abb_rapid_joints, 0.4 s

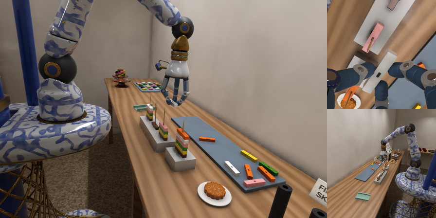R joints 11 15 -3 111 0 55 -16, 448 -93 190, -3 0 -100, 100 4 -3, 19, tips 0 -18 146, 15 9 146, -15 8 146. Torso joints 527. Base. Camera 168 -730 383, 34 89 -31, 94 -33 7
MoveAbsJ [11.0,15.1,-2.6,111.1,0.4,55.4,-16.2], vmax, fine, tool0;
g_MoveTo 19.1;
Set_thumb [0.0,-18.0,146.3];
Set_index [15.1,9.3,145.5];
Set_middle [-14.6,8.3,145.9];
Set_torso [526.9];
Set_base [0.0,0.0,0.0];

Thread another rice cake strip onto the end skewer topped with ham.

MoveAbsJ [10.6,12.8,-3.1,114.3,0.2,55.0,-13.7], vmax, fine, tool0;
g_MoveTo 4.3;
Set_thumb [0.0,-15.3,145.3];
Set_index [14.1,6.3,144.5];
Set_middle [-12.8,6.1,144.9];
Set_base [0.1,-0.1,0.0];
